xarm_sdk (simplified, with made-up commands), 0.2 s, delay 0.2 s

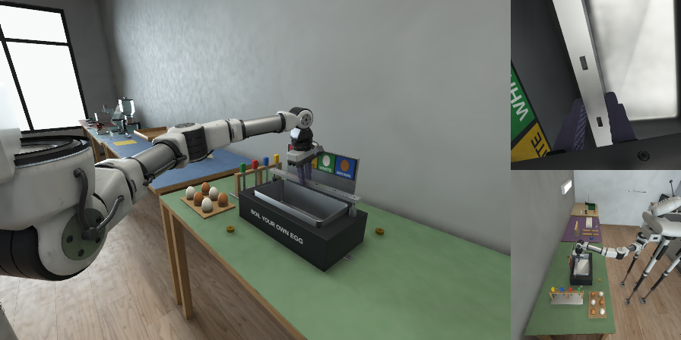R 925 124 956, 18 -3 -98, -98 2 -18, 25. Base. Camera 271 -361 1275, 62 71 -33, 76 -65 -1
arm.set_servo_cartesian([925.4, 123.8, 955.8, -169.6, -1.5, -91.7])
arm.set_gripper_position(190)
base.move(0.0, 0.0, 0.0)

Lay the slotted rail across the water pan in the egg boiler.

arm.set_servo_cartesian([928.0, 123.8, 956.8, -169.7, -1.5, -92.5])
arm.set_gripper_position(0)
base.move(0.0, 0.2, 0.0)
